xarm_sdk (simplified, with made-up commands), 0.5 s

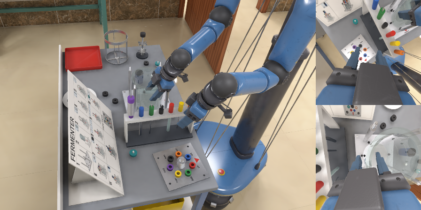R 540 66 138, 42 -17 -89, 14 -96 25, 44. L 476 300 224, 33 -27 -91, -64 -77 0, 50. Base. Camera 772 900 959, -21 -66 -72, -97 23 7
right.set_servo_cartesian([540.3, 66.1, 138.0, 164.3, -21.9, 14.4])
right.set_gripper_position(398)
left.set_servo_cartesian([475.6, 300.3, 224.2, -179.9, -25.1, -40.0])
left.set_gripper_position(452)
base.move(0.0, 0.0, 0.0)

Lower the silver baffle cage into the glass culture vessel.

right.set_servo_cartesian([523.7, 70.2, 176.9, 164.3, -21.9, 14.4])
right.set_gripper_position(669)
left.set_servo_cartesian([475.4, 300.1, 224.4, -179.9, -25.1, -40.0])
